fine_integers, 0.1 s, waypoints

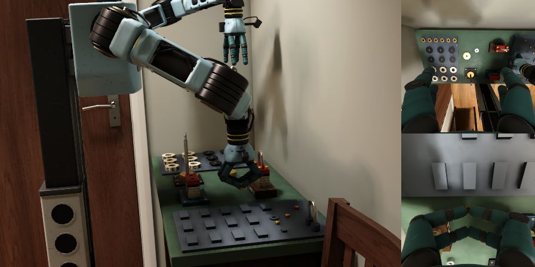R 381 -70 850, 1 0 -100, -100 0 -1, 2, tips 19 -9 109, 19 10 109, -19 6 108, -19 -6 107. L 441 216 1193, 0 0 -100, 0 -100 0, 112, tips 19 66 131, 19 -66 131, -19 -66 131, -19 66 131. Base. Camera 99 -1387 1305, 13 97 -21, 99 -14 -5
38113,-6972,85001,-22181,22147,-58,195,1857,-850,10929,1857,965,10936,-1857,580,10755,-1857,-585,10745,44149,21568,119289,31408,6,-36,11170,1859,6611,13104,1857,-6606,13105,-1857,-6606,13105,-1857,6614,13101,0,0,0

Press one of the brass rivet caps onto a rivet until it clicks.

31224,-310,87478,-22196,22192,14,0,1857,-357,10611,1857,222,10407,-1857,115,10463,-1857,-122,10454,44154,21621,119266,31410,13,-10,11170,1859,6611,13104,1857,-6606,13105,-1857,-6606,13105,-1857,6614,13101,-28,-21,0
